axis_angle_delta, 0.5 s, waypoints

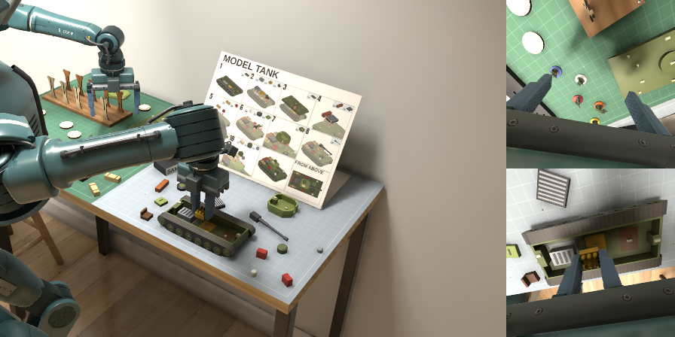R 464 -109 58, 1 -1 -100, 49 -87 2, 25. L 417 365 92, -1 0 -100, 96 -27 -1, 110. Base. Camera -8 -1052 888, 45 70 -56, 87 -49 7

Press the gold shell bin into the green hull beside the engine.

right position: 0.4 -1.1 -1.7; rotation: -0.24 -0.10 -0.97 1.7; gripper: 1.9
left position: 0.1 0.0 -0.1; rotation: 0.58 -0.29 -0.76 0.6
base: -0.1 0.0 0.0
